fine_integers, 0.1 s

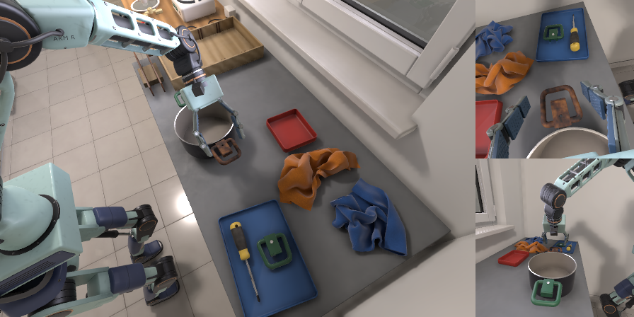R 561 -36 140, 2 -64 -77, -100 -4 1, 98. Base. Camera 436 -413 680, 20 49 -85, 87 -49 -7
56061,-3620,13966,18589,-17776,6701,9794,0,0,0

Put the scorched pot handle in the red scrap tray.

56050,-3187,13863,18607,-17822,6671,9792,6,1,1
